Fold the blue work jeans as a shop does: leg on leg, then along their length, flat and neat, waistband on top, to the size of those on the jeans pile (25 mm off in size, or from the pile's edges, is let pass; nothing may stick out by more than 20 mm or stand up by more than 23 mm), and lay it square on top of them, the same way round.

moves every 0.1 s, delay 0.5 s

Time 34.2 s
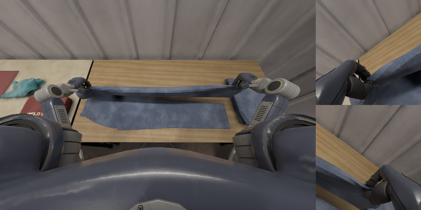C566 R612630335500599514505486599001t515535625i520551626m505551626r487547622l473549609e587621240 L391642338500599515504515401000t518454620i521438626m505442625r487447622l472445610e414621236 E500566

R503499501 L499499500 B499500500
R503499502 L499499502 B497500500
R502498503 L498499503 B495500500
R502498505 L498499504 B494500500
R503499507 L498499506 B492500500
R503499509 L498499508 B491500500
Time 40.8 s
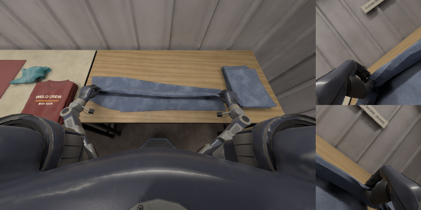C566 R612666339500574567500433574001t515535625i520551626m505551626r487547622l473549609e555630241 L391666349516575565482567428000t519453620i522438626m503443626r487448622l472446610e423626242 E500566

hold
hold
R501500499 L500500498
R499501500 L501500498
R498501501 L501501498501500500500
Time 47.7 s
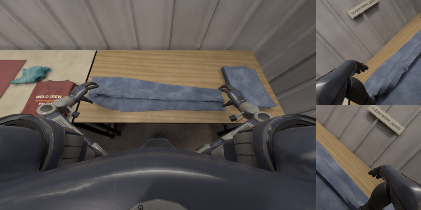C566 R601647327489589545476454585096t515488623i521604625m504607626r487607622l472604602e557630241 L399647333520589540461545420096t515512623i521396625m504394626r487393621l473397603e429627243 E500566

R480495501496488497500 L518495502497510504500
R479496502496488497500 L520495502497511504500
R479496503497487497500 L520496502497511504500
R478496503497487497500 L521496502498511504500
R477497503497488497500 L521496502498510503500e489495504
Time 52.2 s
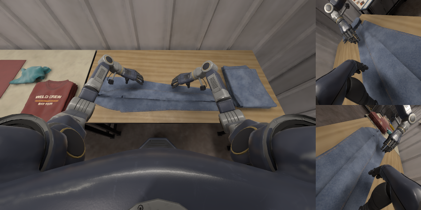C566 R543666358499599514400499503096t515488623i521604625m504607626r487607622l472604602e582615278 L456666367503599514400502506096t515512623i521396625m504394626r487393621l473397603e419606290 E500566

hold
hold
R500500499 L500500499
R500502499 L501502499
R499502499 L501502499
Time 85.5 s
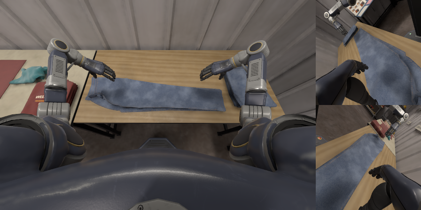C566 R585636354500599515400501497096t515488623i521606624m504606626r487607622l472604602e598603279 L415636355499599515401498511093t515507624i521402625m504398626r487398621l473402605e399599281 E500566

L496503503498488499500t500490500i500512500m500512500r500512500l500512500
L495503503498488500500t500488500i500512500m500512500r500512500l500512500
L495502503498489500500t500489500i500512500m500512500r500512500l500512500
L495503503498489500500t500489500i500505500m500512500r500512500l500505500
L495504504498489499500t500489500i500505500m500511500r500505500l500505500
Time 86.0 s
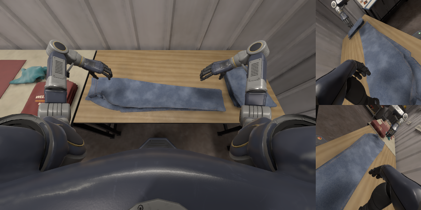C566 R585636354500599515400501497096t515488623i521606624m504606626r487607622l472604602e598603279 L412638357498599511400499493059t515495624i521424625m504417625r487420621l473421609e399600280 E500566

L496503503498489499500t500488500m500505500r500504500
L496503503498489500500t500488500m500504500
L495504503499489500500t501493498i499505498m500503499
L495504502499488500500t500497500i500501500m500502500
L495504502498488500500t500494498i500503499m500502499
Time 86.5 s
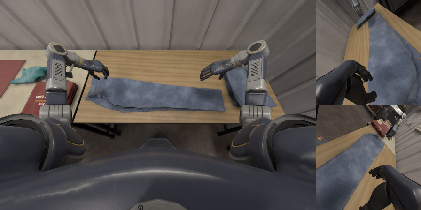C566 R585636354500599515400501497096t515488623i521606624m504606626r487607622l472604602e598603279 L410640359497600506404499471024t515477625i521439625m504437625r487439622l473437609e400601279 E500566

L495504502499489500500t501486496i500506498m500503499
L495505501499489500500t500499500i499500500m500501500
L495506501499489499500t500498500i500501500m500501500
L496506501499488500500t500506502i500496501m500498501
L496506499499488500500e500504493
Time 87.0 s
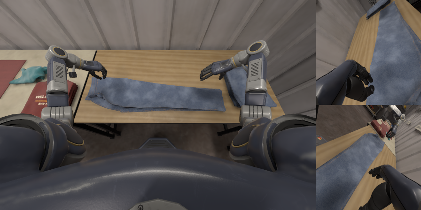C566 R585636354500599515400501497096t515488623i521606624m504606626r487607622l472604602e598603279 L407642362497600501414498449005t515464624i521444625m504443625r487441622l472440609e401603278 E500566

L496507498500489500500i500497501
L495508498500489501500m500499500
L496508498500489501500
L496509498500489500500
L496510498500488500500
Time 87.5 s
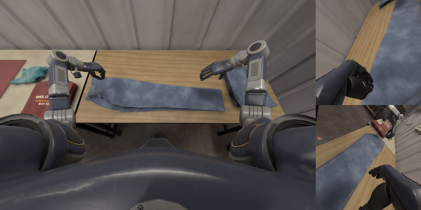C566 R585636354500599515400501497096t515488623i521606624m504606626r487607622l472604602e598603279 L404646363498600498426497433002t515461623i521444625m504444625r487441622l472440609e402606274 E500566

L495510498500488501500
L496511498499489501500
L496513498499489500500
L496517497500489500500
L495521496500490501500
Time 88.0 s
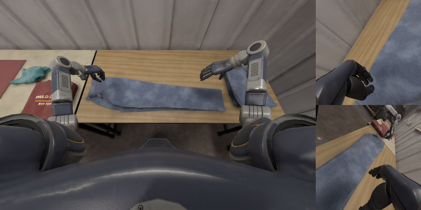C566 R585636354500599515400501497096t515488623i521606624m504606626r487607622l472604602e598603279 L402651362498600497442497418006t515464624i521442626m504443625r487441622l472440609e404610270 E500566

L496524495500494501500
L496526494
L497522495
L499515496
L501507497
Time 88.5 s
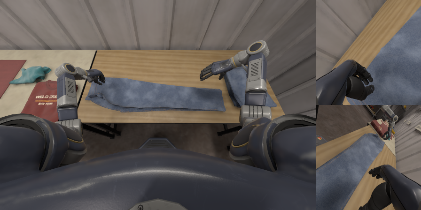C566 R585636354500599515400501497096t515488623i521606624m504606626r487607622l472604602e598603279 L399659361498600496462495408006t515464624i521442626m504443625r487441622l472440609e408615266 E500566

hold
L500499499
hold
hold
L500501499
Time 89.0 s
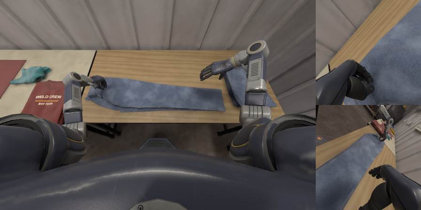C566 R585636354500599515400501497096t515488623i521606624m504606626r487607622l472604602e598603279 L398671359498600495465495407006t515464624i521442626m504443625r487441622l472440609e410617265 E500566

L500502499
L500502499
L500502499
L500502499500500499500
L500503499
L500502499
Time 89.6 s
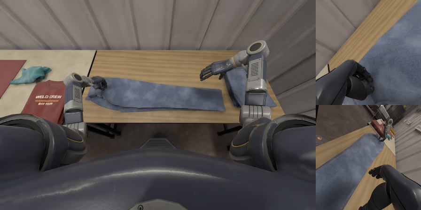C566 R585636354500599515400501497096t515488623i521606624m504606626r487607622l472604602e598603279 L398671359498600496465495406006t515464624i521442626m504443625r487441622l472440609e411617265 E500566

L500502499
L500503499
L501503499
L501502499
L500502499500499500500
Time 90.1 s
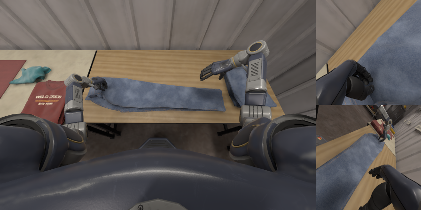C566 R585636354500599515400501497096t515488623i521606624m504606626r487607622l472604602e598603279 L398673359498600495465495406006t515464624i521442626m504443625r487441622l472440609e411617265 E500566

L500503499
L500504499
L500505499
L500499499m500499501
hold
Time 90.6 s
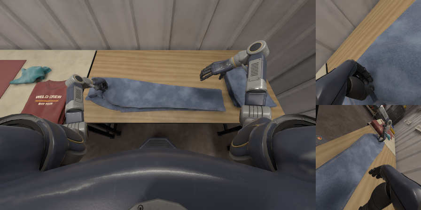C566 R585636354500599515400501497096t515488623i521606624m504606626r487607622l472604602e598603279 L398674359498600496465495406006t515464624i521443625m504443625r487441622l472440609e411617265 E500566

Lm500498501
hold
L500500498
Li501498500
L500501499
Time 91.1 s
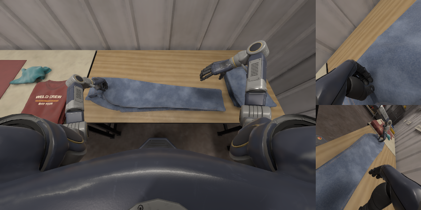C566 R585636354500599515400501497096t515488623i521606624m504606626r487607622l472604602e598603279 L398674360499600495466495406006t515464624i521443625m504443625r487442621l472440609e411617265 E500566

L500503499
L500504498i500499501
L500504498
Lt499500500
hold
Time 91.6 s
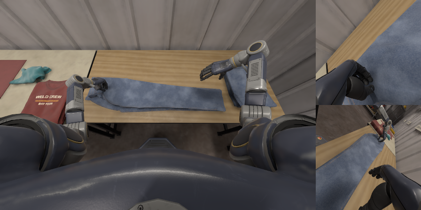C566 R585636354500599515400501497096t515488623i521606624m504606626r487607622l472604602e598603279 L398675359498600496466495406006t515464624i522443625m504443625r487442621l472440609e411617265 E500566

L500505498
hold
Lm499498501
hold
Li499498501
Li499497501m500497502
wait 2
Lt500509500i500488500m500488501r500492500l500492500
L499505496t500520500i500477499m501483500r500486500l500485500
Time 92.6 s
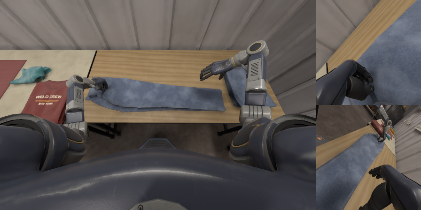C566 R585636354500599515400501497096t515488623i521606624m504606626r487607622l472604602e598603280 L397675360499600496466496406006t515464624i520443625m504443625r487442621l472440609e411617266 E500566

L498505495t500531499i500466498m501468499r501481500l499482501
L499504496t501535498i500462497m501468499r500479500l500482500
L500504497t501529497i500468497m501468498r500482500l501489500
L500505497t500518497i501479497m500477498r500488499
L500504496t500505500i501498501m499490501r500498500l500498499
L500504496t500482503i500519504m499507503r500506500l500502499
L500504496t501466502i500528504m499514503
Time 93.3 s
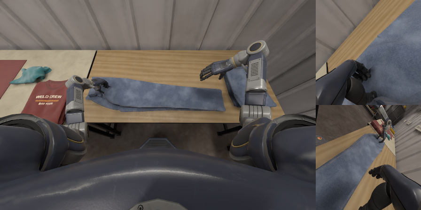C566 R585636355500599515400501497096t515488623i521606624m504606626r487607622l472604602e598603280 L397675359498600496466496406060t515492624i520415623m505418623r488421622l472419610e411617265 E500566

L499505495t502460497i500529501m500516501r500506500
L498506493i500522499m500511500r500503500l500502500
L498506493i500520498m500511500r500510500l500509500
L498506493t500499499m500510500r500514500l500514500
L498505493t499505501i500511499r500513500l500512500
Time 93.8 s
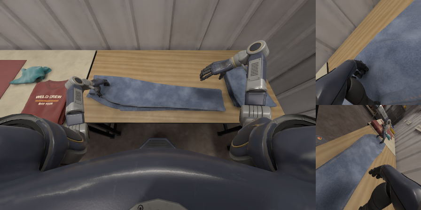C566 R585636354500599515400501497096t515488623i521606624m504606626r487607622l472604602e598603280 L397675358499600497466497406065t515490625i520410625m504412624r488416621l473416609e412618263 E500566

L498505494t499506502i500507500m499504501r500509500l500508500
L498505494t499506502r500505500l500505500
L497505493t499505502i500504500r500504500l500504500
L497506493r500503500l500503500
L497506493t499503501m500501501r500503500l500502500
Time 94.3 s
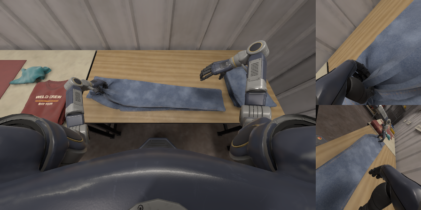C566 R585636354500599515400501497096t515488623i521606624m504606626r487607622l472604602e598603279 L396675356499600497466497406023t516468622i521431624m505431624r488432621l473430609e412619262 E500566

L497505493m500502500l500502500
L498505493m500502500
L498506493r500501500
hold
L498505495t500502500i500504500
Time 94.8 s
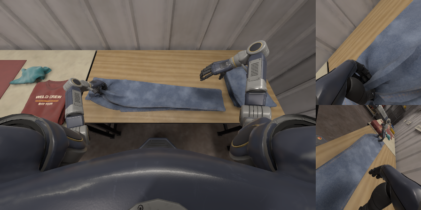C566 R585636354500599515400500497096t515488623i521606624m504606626r487607622l472604602e598603279 L396675355499600497466497406028t516474624i521431625m504432625r488438622l473436609e412619261 E500566

hold
hold
hold
Lt500501500m500500501r500499500
Lt500506500i500496500m500494501r500491501l499493502
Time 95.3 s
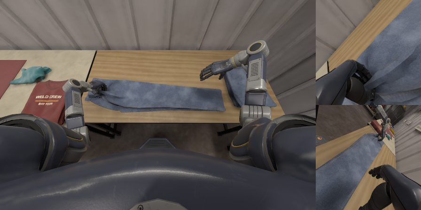C566 R585636354500599515400501497096t515488623i521606624m504606626r487607622l472604602e598603279 L395675353499600497466497406029t515476624i521431626m504433625r488439622l473437609e412619260 E500566

Lt500514500i500486500m500485500r500482501l499483502
Lt500517500i500481499m500485500r500479500l499478500
Lt500515500i500482500m500482500l500481498
Lt500511500i500485500m500484500r500489499l501489498
Li500489500m500486500l501496499
Li501492499m500490500
Li501494499l500499500
L500504499t500494500i500502500m500501501r500504500l500504500
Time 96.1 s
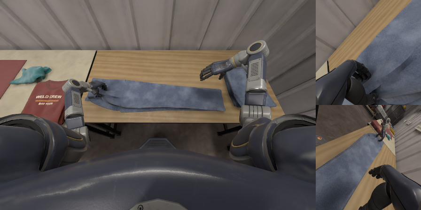C566 R585636354500599515400501497096t515488623i521606624m504606626r487607622l472604602e598603280 L395675353499600497466496406056t515491624i521419625m504421625r488419622l472416611e413620260 E500566

L500503499t500487500i500507501m500505501l500504500
L501503499t500481500i500510501m500506501
L500502498i500510500m500506500r500503500l499500499
L500503497t500494499m500506500r500505500l499501498
Li500507499m500506500r500507500l499504498
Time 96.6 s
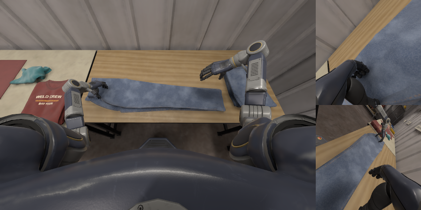C566 R585636355500599515400501497096t515488623i521606624m504606626r487607622l472604602e598603280 L395675353499600497466497406074t515497624i521408625m504409624r488412622l473411609e413620260 E500566

Lt500501500i500506500m500505501r500507500l499505498
Lt500501500r500505500
L499502498t500502500m500503500r500503500l500502500
Lr500502500l500502500
hold
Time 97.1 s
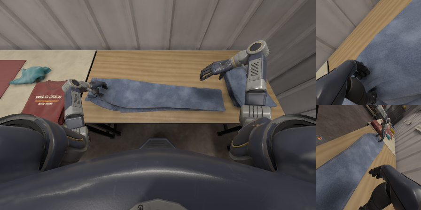C566 R585636354500599515400501497096t515488623i521606624m504606626r487607622l472604602e598603279 L395675353499600497466496406049t515481624i520416625m504417625r488419622l473419611e413619260 E500566

hold
Lt500501500
hold
Li501502500
hold
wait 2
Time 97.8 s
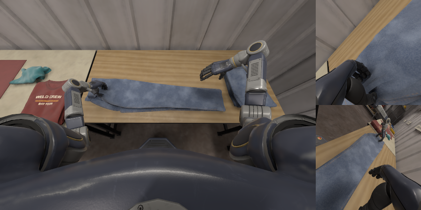C566 R585636354500599515400501497096t515488623i521606624m504606626r487607622l472604602e598603279 L395675353499600496466496406049t515484624i521419625m504421625r488426622l472424609e413619260 E500566

hold
Lt500502501i500501501m500500501r500499500l500499500
L500503497t500510502i500493502m500492502r500490502l500491500
L499503496t500520500i500482500m500480501r500479502l500481498
L499503496t500524498i500478498m500477500r500477500l500475493
L500504497t500518497i500483497m500478498r500483498
L500504498t500512498i500488497m499481498r500487498l500491495
Lt500505499i500491497m499483498l500498499
L500503498t500501500i500496498m499487498
Li500502501m499491499l500501501
L500502498t500499501m499495500l500499500
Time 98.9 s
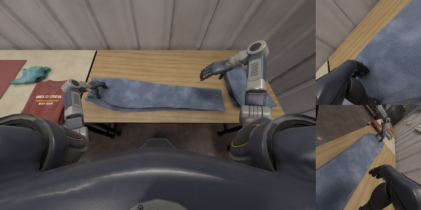C566 R585636354500599515400501497096t515488623i521606624m504606626r487607622l472604602e598603280 L395674352499600496466496406094t515509624i521398625m505402625r488401623l472399604e413620260 E500566

L500502497i500504502
Lm500498500
L500502498i500503501m500500501
L500501497m500501500
Lm500503501
